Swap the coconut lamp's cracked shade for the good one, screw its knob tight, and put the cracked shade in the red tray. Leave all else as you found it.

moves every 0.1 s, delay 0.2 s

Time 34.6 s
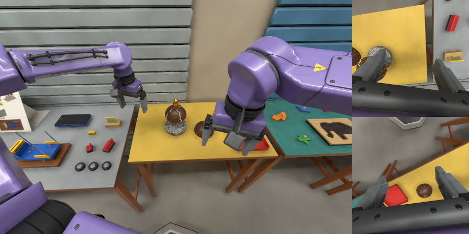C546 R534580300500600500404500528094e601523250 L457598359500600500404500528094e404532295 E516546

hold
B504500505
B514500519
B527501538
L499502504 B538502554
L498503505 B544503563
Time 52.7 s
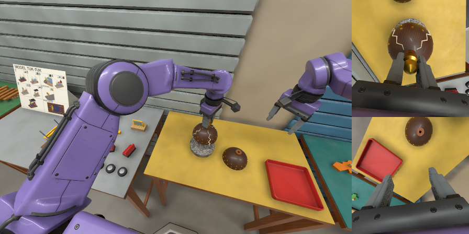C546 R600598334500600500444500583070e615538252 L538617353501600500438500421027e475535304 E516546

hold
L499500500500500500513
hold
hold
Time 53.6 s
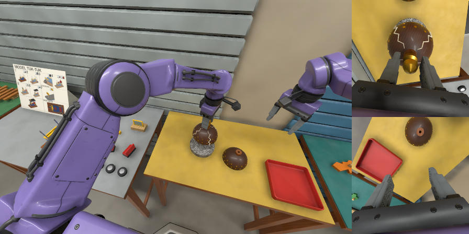C546 R600598334500600500444500583070e615538252 L538617353500600500439500421040e475535304 E516546

L500500500500565500500e486511515
L500500500500569500500
L500499500500571500500
L500500500501571500500e486514514
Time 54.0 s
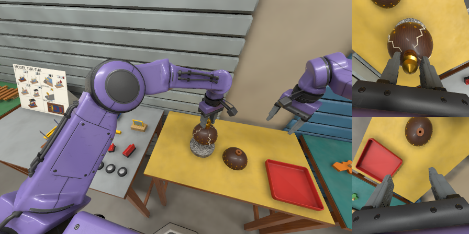C546 R600598334500600500444500583070e615538252 L538617353500600500404500471040e471538308 E516546

L500500500501571500500
L499500500500571500500
L499500500500571500500e489516513
L500500500500571500500
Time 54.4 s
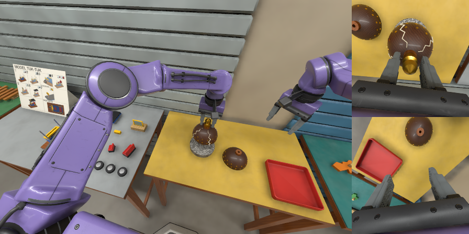C546 R600598334500600500444500583070e615538252 L538617353500600500414500551040e466542313 E516546

L500500500500571500500e490519512
L500500500500571500500
L500500500500571500500
L500500500500571500500e493520509
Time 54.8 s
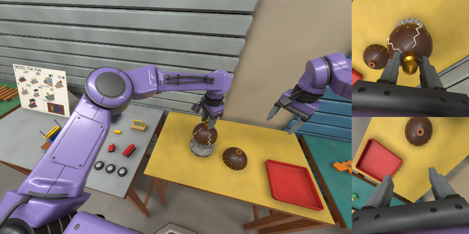C546 R600598334500600500444500583070e615538252 L538617353500600500479500598040e463549317 E516546

L500500500500571500500
L500500500500571500500
L499500500501571500500e495519507
L500500500500572500500
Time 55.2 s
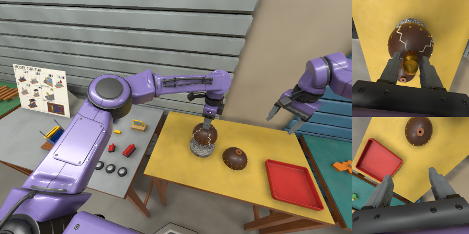C546 R600598334500600500444500583070e615538252 L538617353500600499558500581040e461555320 E516546

L500500500500572500500
L500500500500571500500e498520505
L500500500500571499500
L500501500500571499500
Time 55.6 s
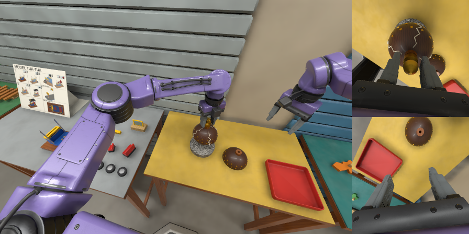C546 R600598334500600500444500583070e615538252 L538617353500600500598500522040e460559321 E516546

L499500500500571500500e500519503
L500500499500567500500
L500500500500560500500
L500500500500541500500
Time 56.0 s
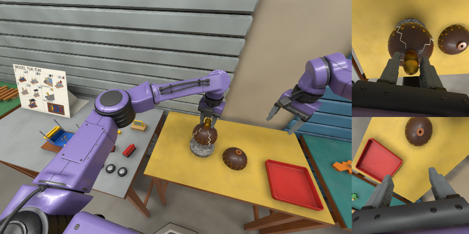C546 R600598334500600500444500583070e615538252 L538617353500600500576500435040e460567323 E516546

L500500500500522500500
hold
L500500499500502500477
hold
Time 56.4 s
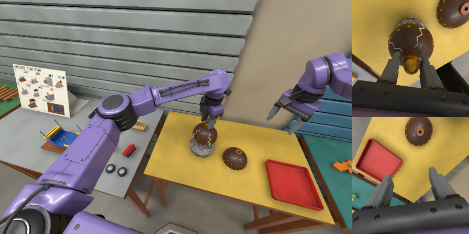C546 R600598334500600500444500583070e615538252 L538617353500600500539500408040e460569323 E516546

hold
hold
L500500501500496500500
L500500501500481500500e498498499
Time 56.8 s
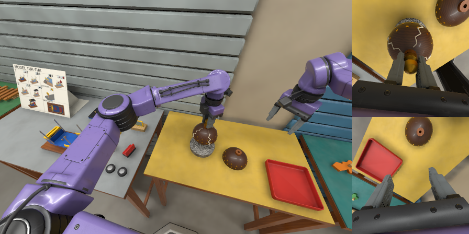C546 R600598334500600500444500583070e615538252 L538617353500600500539500408026e460569323 E516546

L500500501500462500500
L500500501500445500500e500488499
L500500501500435500500
L499500501500430500500e499483498
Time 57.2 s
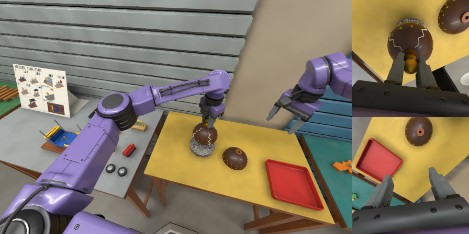C546 R600598334500600500444500583070e615538252 L538617353500600500568500426026e460567323 E516546

L499500501500428500500
L499500501500428500500
L499500501500428500500e502482496
L499500501500429500500
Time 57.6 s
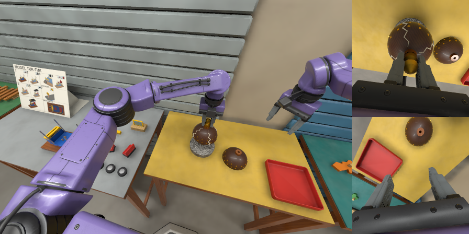C546 R600598334500600500444500583070e615538252 L538617353500600500600500499026e460561322 E516546

L499500501500428500500
L499500501500428500500e504482494
L498500501500428501500
L498500501500429501500
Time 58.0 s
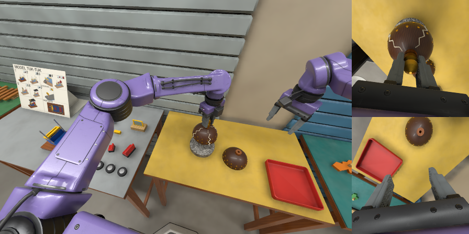C546 R600598334500600500444500583070e615538252 L538617353501600500576500565026e460556320 E516546

L498500501500429501500e506482492
L498500500500428501500
L498500500500428501500
L498500500500428500500e509483490
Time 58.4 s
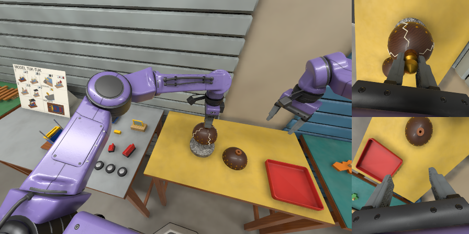C546 R600598334500600500444500583070e615538252 L538617353501600500493500600026e463549317 E516546

L498500500500429500500
L498500500499428500500
L498500500499428500500e512485487
L498500499499428500500
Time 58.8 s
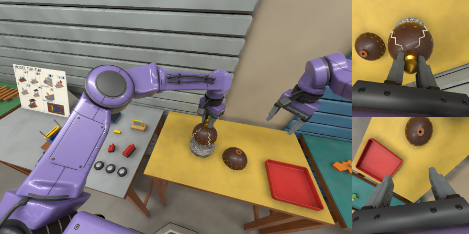C546 R600598334500600500444500583070e615538252 L538617353500600500421500562026e466543313 E516546

L499500499500429500500e512487487
L499500499500429500500
L499500499500429500500
L499500499500432500500
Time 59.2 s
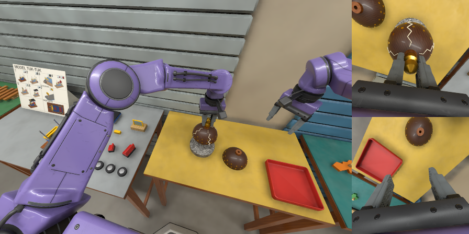C546 R600598334500600500444500583070e615538252 L538617353500600500401500484026e470538309 E516546

L499500499500439500500e512492488
L499500500500459500500
L499500500500478500500
hold
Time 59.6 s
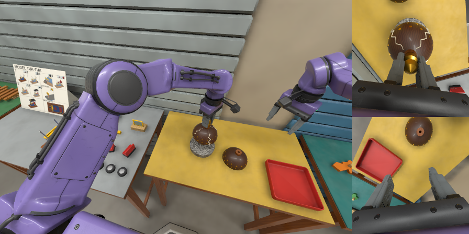C546 R600598334500600500444500583070e615538252 L538617353500600500436500423026e474535304 E516546

hold
hold
hold
L500500500500500500514
hold
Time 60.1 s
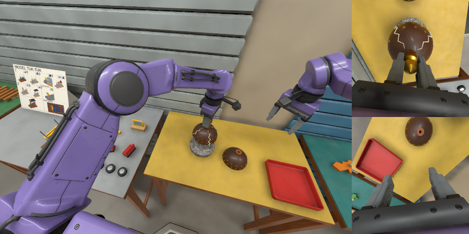C546 R600598334500600500444500583070e615538252 L538617353500600500441500419026e475535304 E516546

hold
hold
L500500499500511500500
L500500499500529500500
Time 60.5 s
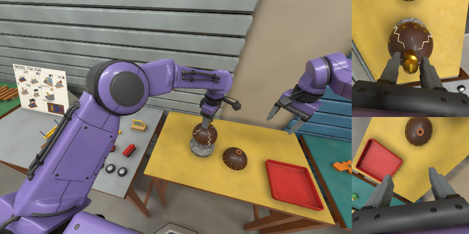C546 R600598334500600500444500583070e615538252 L538617353500600500441500419040e475535304 E516546

L499500500500548500500
L499500500500561500500
L499500501500567500500e485511515
L500500500500570500500
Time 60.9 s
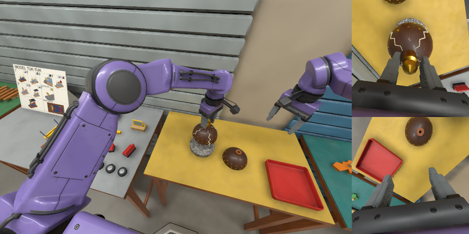C546 R600598334500600500444500583070e615538252 L538617353500600500412500453040e473536306 E516546

L500500500500571500500
L500500500500571500500e487515515
L500500500500571500500
L500500500500571500500
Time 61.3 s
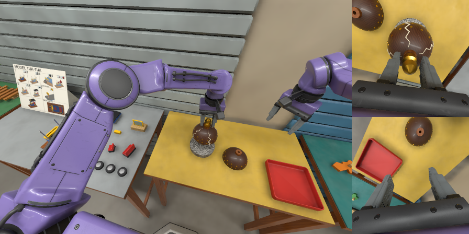C546 R600598334500600500444500583070e615538252 L538617353500600500405500532040e468540311 E516546

L499500500500571500500e489518513
L499500500500571500500
L500500500500571500500
L500500500500571500500e493519510
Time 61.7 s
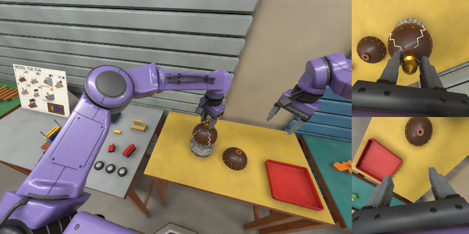C546 R600598334500600500444500583070e615538252 L538617353500600500459500591040e464546316 E516546

L500500500500571500500
L500500500500571500500
L500500500501571500500e494519508
L500500500501572500500
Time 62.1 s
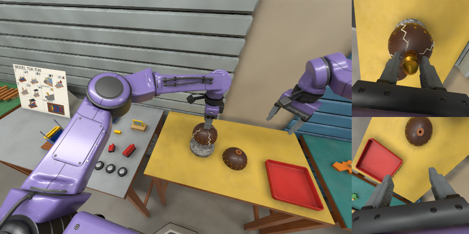C546 R600598334500600500444500583070e615538252 L538617353500600499540500592040e462552319 E516546

L500500500500572500500
L500500500500571500500e498521506
L500500500500571500500
L500500500500571500500
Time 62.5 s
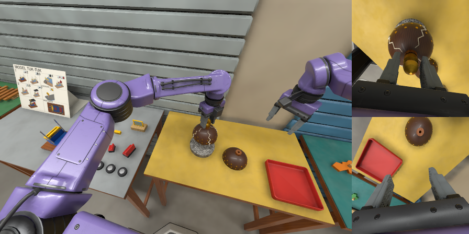C546 R600598334500600500444500583070e615538252 L538617353500600500595500532040e460559321 E516546

L499500500500571500500e499519504
L500500500500571500500
L500500500500569500500
L500500500500565500500e501519502
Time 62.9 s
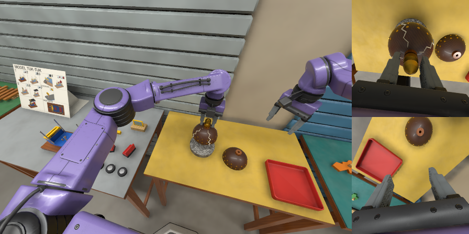C546 R600598334500600500444500583070e615538252 L538617353500600500588500452040e460565322 E516546

L500501500500552500500
L500501500500531500500
hold
L500500500500504500500
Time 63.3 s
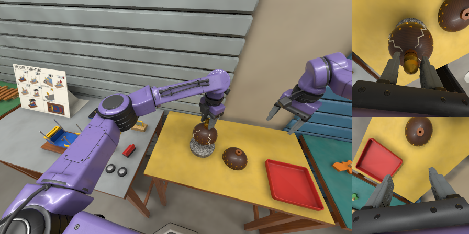C546 R600598334500600500444500583070e615538252 L538617353500600500542500409040e460570323 E516546

L500499500500501500477
hold
hold
hold
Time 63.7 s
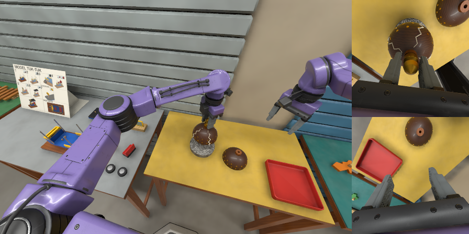C546 R600598334500600500444500583070e615538252 L538617353500600500539500408027e460570323 E516546

L499500500500489500500
L499500500500471500500
L499499500500452500500
L499499500500439500500e500485499
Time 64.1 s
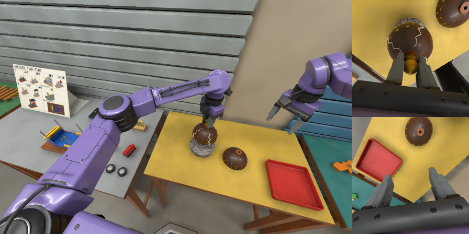C546 R600598334500600500444500583070e615538252 L538617353500600500544500410026e460570323 E516546

L499499500500432500500
L499499501500430500500
L499500501500429500500e500481496
L499500501500429500500
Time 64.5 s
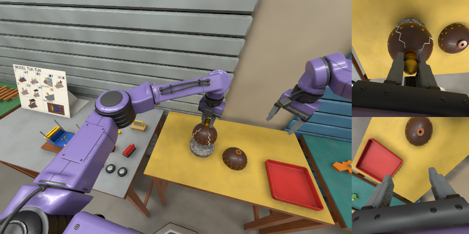C546 R600598334500600500444500583070e615538252 L538617353500600500595500468026e460564322 E516546

L499499501500428500500e502484496
L499499501500428500500
L499499501500428500500
L499499501500428500500e504480493
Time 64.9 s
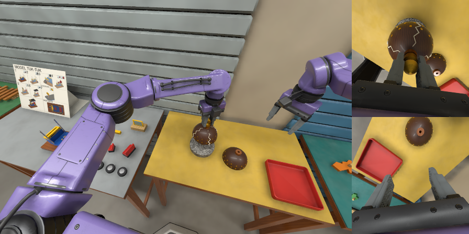C546 R600598334500600500444500583070e615538252 L538617353500600500592500539026e460559321 E516546

L499499501500429500500
L498499501500429501500e506482492
L498499500500429501500
L498500500500428501500e507482491
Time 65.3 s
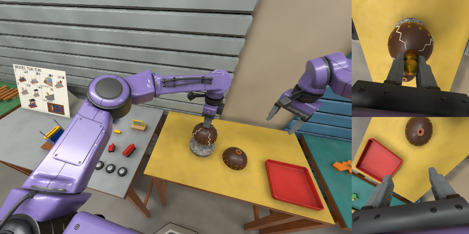C546 R600598334500600500444500583070e615538252 L538617353501600500523500597026e462551318 E516546

L498500500500428501500
L498499500500428500500
L498499500500429500500e511484489
L498499500500429500500
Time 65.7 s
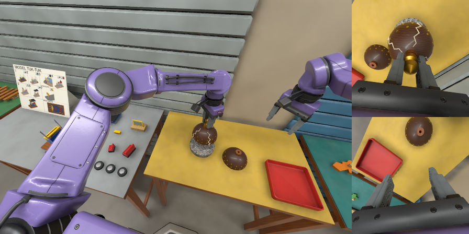C546 R600598334500600500444500583070e615538252 L538617353500600500444500583026e465545315 E516546

L499500500500429501500
L499499500500428500500e513486487
L499499500500428500500
L499499500500428500500
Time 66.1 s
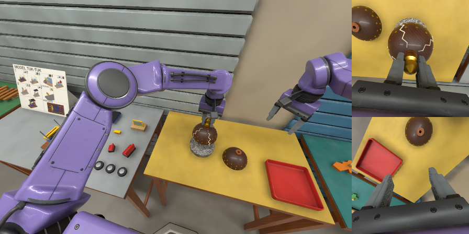C546 R600598334500600500444500583070e615538252 L538617353500600500401500515026e469540310 E516546

L499499500500431500500
L499499500500435500500e513491487
L499499500500449500500
L499499500500469500500
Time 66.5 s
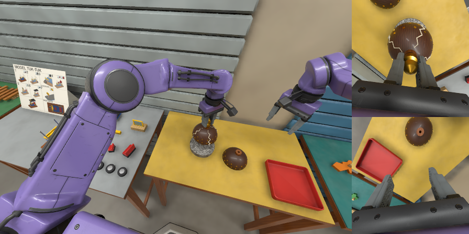C546 R600598334500600500444500583070e615538252 L538617353500600500421500438026e473536305 E516546

L499499500500486500500
hold
hold
hold
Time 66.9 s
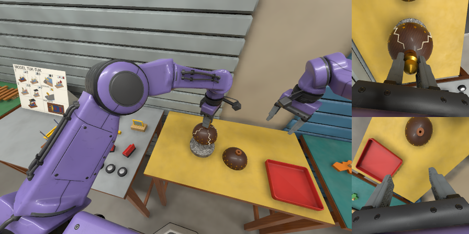C546 R600598334500600500444500583070e615538252 L538617353500600500441500419026e475535304 E516546

L499499500500500500513
hold
hold
hold
L500501500500504500500
